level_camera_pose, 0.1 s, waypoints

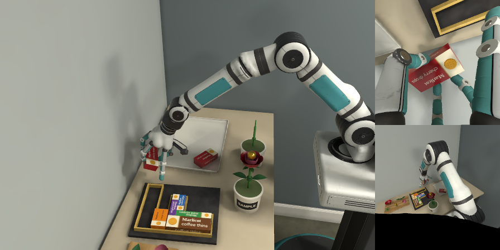R -164 843 1011, -47 88 7, -88 -45 -16, 53, tips 0 -35 147, 105 -34 137, 20 28 146, -20 27 147, -100 -33 140. Base. Camera 1001, -2 57 82, 100 3 0
R459711503453588507412455484053t500500500i500500500m500500500r500500500l500500500 B500500500

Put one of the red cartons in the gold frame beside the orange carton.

R457713490461592503408461494039t500505498m498496499r502496499l496499497
